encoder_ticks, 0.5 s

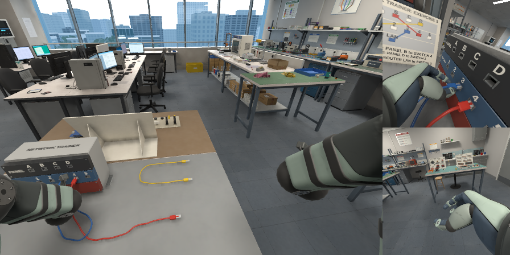R joints 157 8 -7 131 53 18 117, 449 -465 1127, 77 -31 -56, -38 -93 -1, 19, tips 13 17 104, 13 61 105, 5 36 62, -8 34 56. L joints 118 13 4 91 43 38 107, 648 410 1000, 92 1 -39, 2 -100 2, 3, tips 13 -28 104, 14 -50 105, 6 -38 52, -8 -36 47. Torso joints 760. Base. Camera 141 -15 1517, 84 -15 -52, -17 -99 0
3831,2141,1970,3536,2651,2248,3383,19,13,17,104,13,61,105,5,36,62,-8,34,56,3386,2192,2092,3085,2532,2485,3269,3,13,-28,104,14,-50,105,6,-38,52,-8,-36,47,760,0,0,2048

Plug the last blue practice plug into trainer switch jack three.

3830,2141,1970,3535,2651,2248,3383,19,13,17,104,12,62,105,5,37,62,-8,34,56,3266,2215,2154,3018,2664,2702,3457,0,13,-35,102,15,-42,103,6,-38,52,-8,-37,47,760,0,0,2048
